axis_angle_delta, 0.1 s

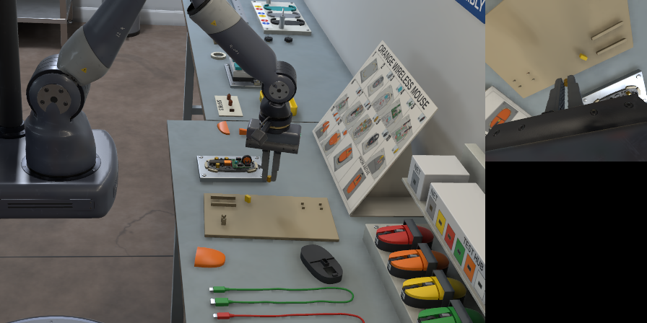R 504 -29 877, 2 8 -100, -96 27 0, 8. Base. Camera 176 -1511 1697, 16 87 -46, 99 -14 8

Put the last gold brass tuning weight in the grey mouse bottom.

position: -2.6 4.9 -0.1; rotation: 0.40 -0.05 0.91 6.1; gripper: 0.0
base: 0.0 0.0 0.0
